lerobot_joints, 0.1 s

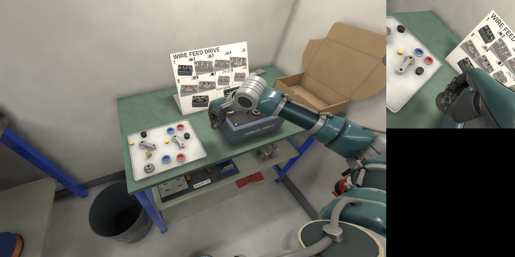R joints 40 71 -39 115 61 -65 28, 518 -281 979, -1 0 -100, 98 18 -1, 10, tips 15 33 124, 24 60 126, 5 56 124, -10 41 57, -22 41 51. Torso joints 721. Camera 127 -33 1441, 63 -24 -74, -36 -93 0
{"j1.pos": 39.7, "j2.pos": 71.0, "j3.pos": -39.1, "j4.pos": 114.9, "j5.pos": 61.1, "j6.pos": -65.4, "j7.pos": 28.0, "grip.pos": 10, "thumb_x.pos": 14.9, "thumb_y.pos": 33.1, "thumb_z.pos": 124.1, "index_x.pos": 24.3, "index_y.pos": 59.6, "index_z.pos": 126.1, "middle_x.pos": 5.5, "middle_y.pos": 56.2, "middle_z.pos": 124.4, "ring_x.pos": -10.2, "ring_y.pos": 41.4, "ring_z.pos": 56.8, "little_x.pos": -21.7, "little_y.pos": 41.1, "little_z.pos": 51.5, "t1.pos": 721.1}

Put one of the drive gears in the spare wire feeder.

{"j1.pos": 41.1, "j2.pos": 75.5, "j3.pos": -36.2, "j4.pos": 110.4, "j5.pos": 69.8, "j6.pos": -64.8, "j7.pos": 19.9, "grip.pos": 0, "thumb_x.pos": 17.0, "thumb_y.pos": 46.0, "thumb_z.pos": 120.1, "index_x.pos": 22.2, "index_y.pos": 49.5, "index_z.pos": 122.7, "middle_x.pos": 5.5, "middle_y.pos": 52.3, "middle_z.pos": 122.8, "ring_x.pos": -10.3, "ring_y.pos": 42.3, "ring_z.pos": 56.4, "little_x.pos": -21.4, "little_y.pos": 41.4, "little_z.pos": 51.0, "t1.pos": 721.1}
